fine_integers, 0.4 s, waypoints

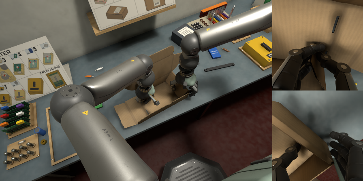R 501 -74 45, -3 -5 -100, -59 -81 6, 65, tips 0 -48 145, 23 35 147, 0 35 147, -23 37 146. L 553 128 22, 14 2 -99, -19 98 0, 0, tips 0 4 143, 23 6 141, 0 -11 148, -23 -1 144. Base. Camera 179 243 763, 51 -11 -85, -38 -92 -11
50065,-7405,4477,29317,-9517,-215,6515,0,-4779,14466,2303,3521,14688,0,3506,14654,-2303,3662,14619,55283,12752,2237,-2895,29846,166,0,0,387,14268,2303,626,14081,0,-1143,14790,-2303,-78,14387,0,0,0

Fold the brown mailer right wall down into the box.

49764,-6801,4759,28326,-10633,-514,3964,0,-3661,14474,2303,3001,14608,0,3036,14614,-2303,3103,14602,55138,12832,1490,-2842,29885,249,16,0,-1699,12987,2303,639,14083,0,1010,13927,-2303,622,14123,-6,-18,-7
